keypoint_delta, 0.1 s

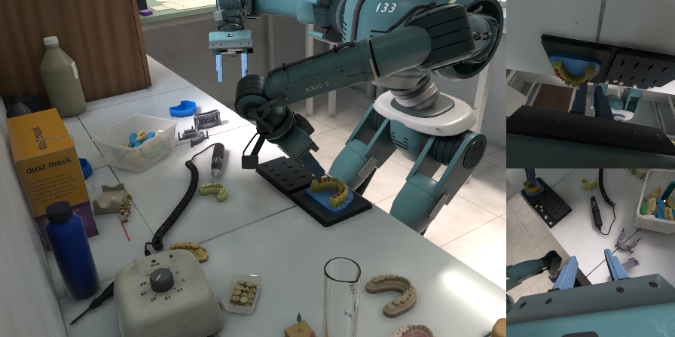R -76 373 1132, -1 77 -63, -100 0 1, 50. L 93 446 775, 52 82 24, -41 0 91, 15. Base. Camera 515, -3 49 87, 100 6 0

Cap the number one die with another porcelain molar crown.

R500500500 L499496536496501506499501507
